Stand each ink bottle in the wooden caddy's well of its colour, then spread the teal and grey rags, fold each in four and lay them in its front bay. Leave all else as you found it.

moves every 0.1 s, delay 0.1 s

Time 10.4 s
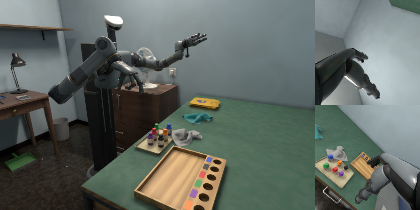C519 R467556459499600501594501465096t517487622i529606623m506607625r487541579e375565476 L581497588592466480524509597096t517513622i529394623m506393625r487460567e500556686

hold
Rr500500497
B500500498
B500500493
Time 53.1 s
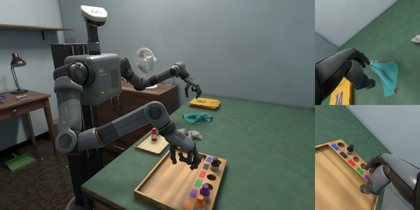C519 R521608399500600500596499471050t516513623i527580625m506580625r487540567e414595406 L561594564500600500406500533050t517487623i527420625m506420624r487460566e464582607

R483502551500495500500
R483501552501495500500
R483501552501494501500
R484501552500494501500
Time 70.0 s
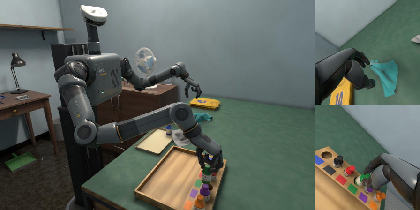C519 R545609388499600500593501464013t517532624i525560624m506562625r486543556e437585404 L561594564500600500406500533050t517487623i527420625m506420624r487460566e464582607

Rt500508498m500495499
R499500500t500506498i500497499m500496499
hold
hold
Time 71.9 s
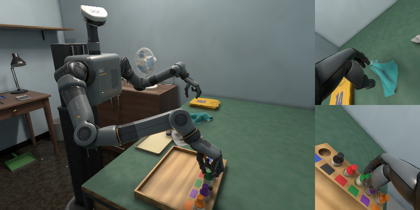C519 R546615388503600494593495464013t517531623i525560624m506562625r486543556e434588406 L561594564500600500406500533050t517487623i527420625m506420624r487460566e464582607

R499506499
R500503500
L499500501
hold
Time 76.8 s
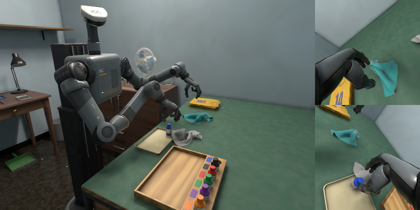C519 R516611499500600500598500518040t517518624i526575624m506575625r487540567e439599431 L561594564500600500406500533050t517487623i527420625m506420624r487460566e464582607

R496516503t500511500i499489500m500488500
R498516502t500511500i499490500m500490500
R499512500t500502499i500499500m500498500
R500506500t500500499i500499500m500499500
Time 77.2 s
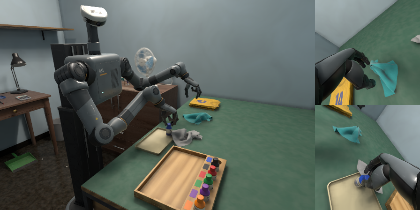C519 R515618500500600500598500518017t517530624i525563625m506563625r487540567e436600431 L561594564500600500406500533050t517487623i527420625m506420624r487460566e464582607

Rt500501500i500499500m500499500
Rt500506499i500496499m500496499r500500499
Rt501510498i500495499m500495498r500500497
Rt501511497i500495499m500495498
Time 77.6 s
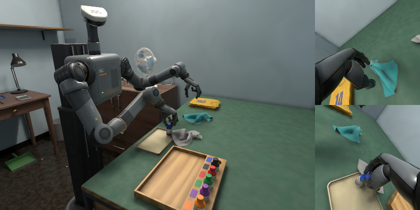C519 R515618500500600500598500518014t517531623i525561624m506563625r487540565e436600431 L561594564500600500406500533050t517487623i527420625m506420624r487460566e464582607

Rt501509498m500494498r500500497
Rr500500497
Rt500505499i500499500m500495499r500500497
Rr500500497
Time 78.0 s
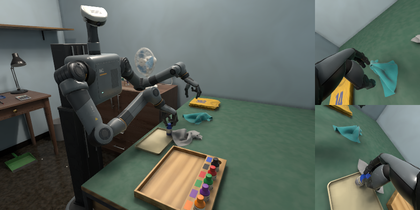C519 R515618500500600500598500518013t517532623i525560624m506563625r487540561e436600431 L561594564500600500406500533050t517487623i527420625m506420624r487460566e464582607

Rm500496498r500500497
R500499499i500498499
R500491499
R500481500r500501499
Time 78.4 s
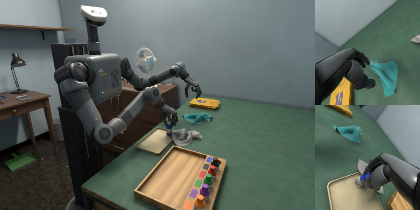C519 R515617500500600500598500518013t517532623i525560624m506563624r487540559e436600431 L561594564500600500406500533050t517487623i527420625m506420624r487460566e464582607

R500468501e517489496
R500459500e525482492
R502458497t500506498r500501499e523484496
R505464491
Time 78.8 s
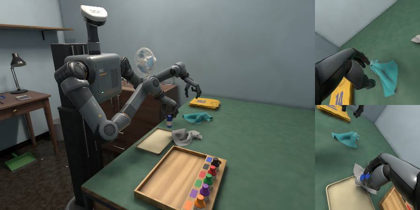C519 R516601499500600500598500518013t517532623i525560624m506563624r487541558e445594429 L561594564500600500406500533050t517487623i527420625m506420624r487460566e464582607

R514477477r500501499
R522490463t500505499
R526497455 L500499499
R527499454t500507498
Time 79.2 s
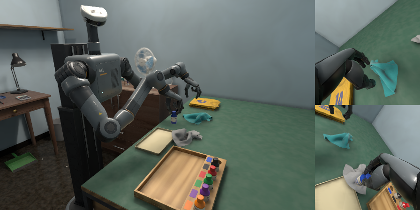C519 R524595485499600500598501518013t517531623i525560624m506563624r486542557e446591424 L561594564500600500406500533050t517487623i527420625m506420624r487460566e464582607

R527501454t500508498m500495498
R527502454500501499500t500509497i500497499
R527505455500505499500m500494498e497497491
R527508455500509500500t501509498e499498495
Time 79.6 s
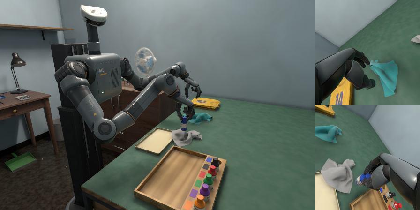C519 R536596465500600500599500515012t517532623i525560624m506563624r486542557e445589418 L561594564500600500406500533050t517487623i527420625m506420624r487460566e464582607

R526511456500510500500t501508498
R526512456500510499500
R526512456500511499500
R526512455500511499500
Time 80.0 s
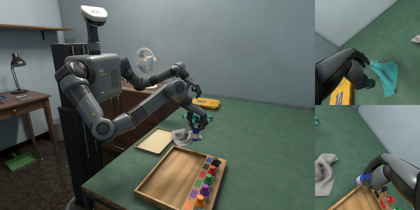C519 R548602446500600501600500500012t517532623i525560624m506563625r486542557e446587415 L561594564500600500406500533050t517487623i527420625m506420624r487460566e464582607

R527512457499511499500
R527511461499510499500
R525510470500507500500
R523509479
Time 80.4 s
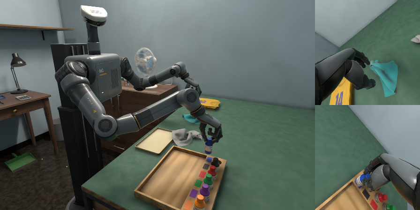C519 R559607429499600501599501486012t517532623i525560624m506563625r486542557e450582415 L561594564500600500406500533050t517487623i527420625m506420624r487460566e464582607

R519507487
R513505493
R507502498
R502500500t500507498m500495498
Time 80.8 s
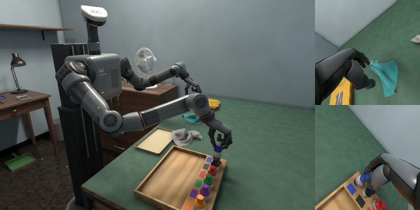C519 R565609425499600501599501486012t517532623i525560624m506563625r486542557e454579416 L561594564500600500406500533050t517487623i527420625m506420624r487460566e464582607

R500500500499500499500t500505499i500499500
R499500499
hold
hold
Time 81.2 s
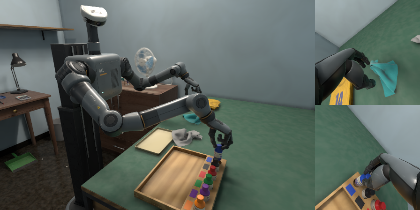C519 R565609425500600500599500486013t517531623i525560624m506562625r486542557e454580416 L561594564500600500406500533050t517487623i527420625m506420624r487460566e464582607

hold
hold
R500500502
hold
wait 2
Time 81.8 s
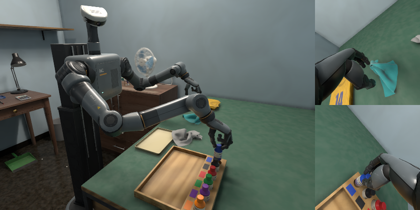C519 R565609425500600500599500486013t517531623i525560624m506562625r486542557e454580416 L561594564500600500406500533050t517487623i527420625m506420624r487460566e464582607

R500500500
R501502500
R501504500
R500505500
R500507499
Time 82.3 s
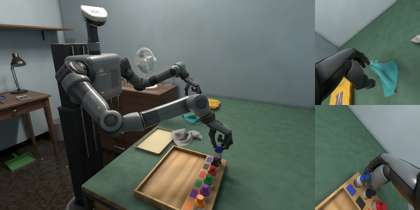C519 R566611425500600500599500486013t517531623i525560624m506562625r486542557e454580417 L561594564500600500406500533050t517487623i527420625m506420624r487460566e464582607

R500510499
R500512500
R500512500
R500509500
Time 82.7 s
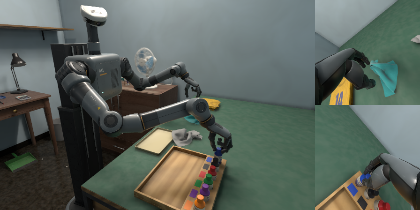C519 R566615425500600500599500486013t517531623i525560624m506562624r486542557e454581418 L561594564500600500406500533050t517487623i527420625m506420624r487460566e464582607

R500507500
hold
hold
hold
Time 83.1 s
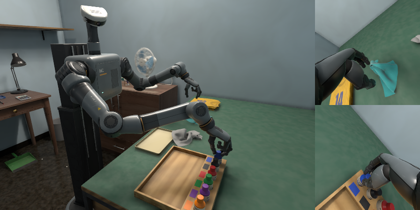C519 R566618425500600500599500486013t517531623i525560624m506562624r486542557e453581418 L561594564500600500406500533050t517487623i527420625m506420624r487460566e464582607

hold
hold
R499500499
hold
hold
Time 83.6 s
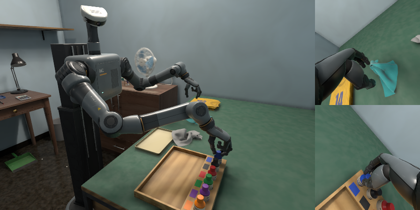C519 R566618425500600500599500486013t517531623i525560624m506562624r486542557e453582418 L561594564500600500406500533050t517487623i527420625m506420624r487460566e464582607

R500499500
hold
Rt500504499m500497499 L499501499500501500500t500497500i500503500m500503500
R499501499t500501500i500499500m500499500 L495503493500505500500t500495500i500505500m500505500
Rt500499500i500501500m500501500 L489507486500510500500t500498500i500501500m500501500
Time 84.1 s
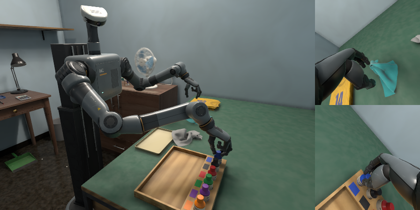C519 R566618425500600500599500486013t517531623i525560624m506563625r486542557e453582418 L561594563500600500406500534048t517486624i526421625m506421624r487460566e463582607

R500501500t500499500i500502500m500501500 L483511478500516500500t500489499i500505500m500504499r500500499
R500499500t500498500i500503500m500502500 L478514472500522500500t500499500i500502500m500502500r500500501
R500495500t500498500i500503500m500503500 L476516469500524500500t500491499i500505499m500505499r500500499
R499489500t500494500i501506500m500506500r500499501 L475517468499524501500t500503500i500499500m500500501r500500501
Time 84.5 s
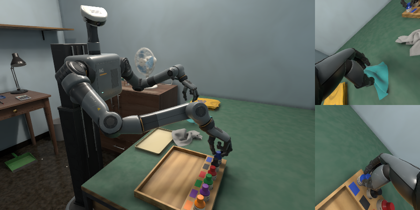C519 R566618425500600500599500486018t517529624i525562624m506565625r486542557e453582418 L553599553501600501419500558037t517479623i526426625m506425624r487460566e460584607

R498481502t500490500i501512501m500510500r500499505 L475516468499524501500i500499500
R496477506500499500500r500498506 L475515469500524500500
R488484519500491500500i501507500r500498506 L475516468500524500500
R480495533500483501500r500499505 L476516469499524500500
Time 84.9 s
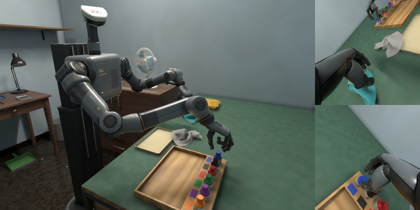C519 R564610427501600500599499488037t516520624i526574625m506574625r487541562e452581416 L542607539500600501445500583039t517481623i526425624m506425625r487460567e459584607

R474503541500479501500 L476515468499524500500
R473504545500478501500e485510495 L476515470500523500500
R472505545501478501500r500500501 L481512476500519501500
R472505544501478501500 L487508483499513501500
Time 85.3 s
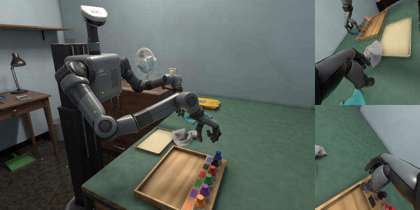C519 R553610445500600499598500519039t516519624i526575624m506575625r487540566e446586415 L531614526501600501477500597040t517481623i526425624m506425625r487460567e463585605

R471506545500478501500 L493505491499507500500
R471505546500478501500
R472504546501479501500 L500499500500500500500
R472505546501479500500
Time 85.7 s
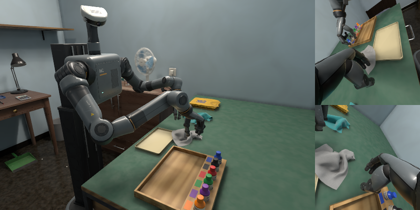C519 R541612464500600499587500549040t516519624i526575624m506575625r487540566e443589416 L529615523500600500486500599040t517481623i526425624m506425625r487460567e463585604

R472506545500478500500 L500500500
R473504543500479501500
R478503535500483501500
R485502524501488501500
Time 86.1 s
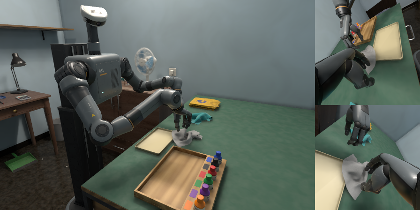C519 R529614483500600500568500574040t516519624i526575624m506575625r487540566e443591418 L529615523500600500486500599040t517481623i526425624m506425625r487460567e463585604

R492501512501494501500
hold
R500500500500500500500
hold
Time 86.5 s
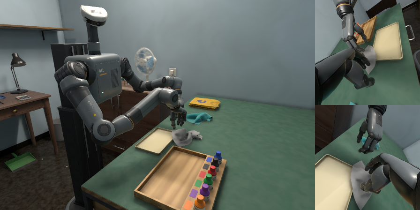C519 R526614488500600500561500579040t516519624i526575624m506575625r487540566e443591418 L529615523500600500486500599040t517481623i526425624m506425625r487460567e463585604

R500500500 B501500499
B509500491
B522500477
B530499467
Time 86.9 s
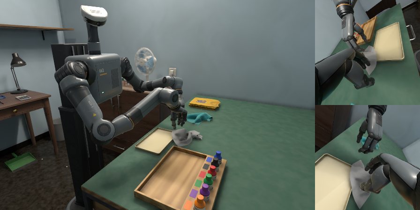C519 R528614484500600499564500577040t516519624i526575624m506575625r487540566e445591416 L532615518501600499489501599040t517481623i526425624m506425625r487460567e470585601

R504503496 L504502496 B526499470
B513500485
R496497503 L496498503
L493497506
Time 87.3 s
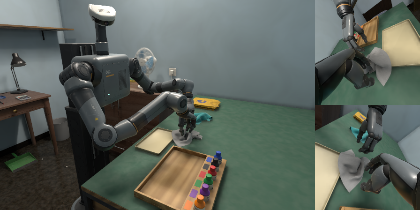C519 R535615472499600500568500573040t516519624i526575624m506575625r487540566e446591411 L542616507499600500495500600040t517481623i526425624m506425625r487460567e482585594

hold
hold
hold
hold
